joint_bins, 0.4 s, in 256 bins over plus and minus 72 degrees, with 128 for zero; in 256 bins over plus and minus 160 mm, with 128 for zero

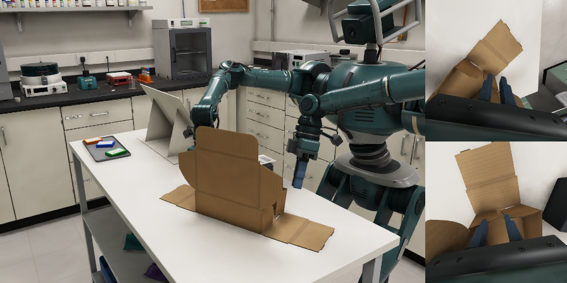R joints 103 25 -116 70 -71 77 -67, 562 -170 82, -3 -1 -100, -95 -30 3, 36. L joints 116 26 -114 114 -92 72 46, 446 86 131, 32 6 -95, 60 76 25, 16. Torso joints 377. Base. Camera 1144 685 555, -55 -77 -32, -81 59 -3

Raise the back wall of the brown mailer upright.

128 128 128 128 128 128 128 86 124 144 128 127 141 129 29 23 129 128 128 128
